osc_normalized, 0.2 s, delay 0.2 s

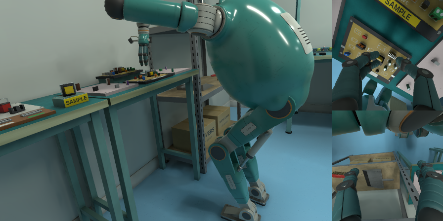R 220 -283 1035, 1 -1 -100, 0 100 -1, 126, tips 0 -75 146, 12 74 147, -12 74 147. L 473 191 885, 2 12 -99, 53 -85 -9, 36, tips 0 27 146, 12 -26 147, -12 -26 147. Base. Camera -321 1001 949, 62 -73 -29, -78 -61 -12

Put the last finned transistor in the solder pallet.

[0.000, 0.000, 0.000, 0.000, 0.000, 0.000, -1.00, 0.000, 0.000, 0.000, 0.000, 0.000, 0.000, 0.000, 0.000, 0.000, -0.010, -0.103, 0.000, 0.113, 0.072, -0.376, 0.43, 0.000, 0.000, 0.000, 0.000, 0.000, 0.000, 0.000, 0.000, 0.000, 0.000, 0.000, 0.000]
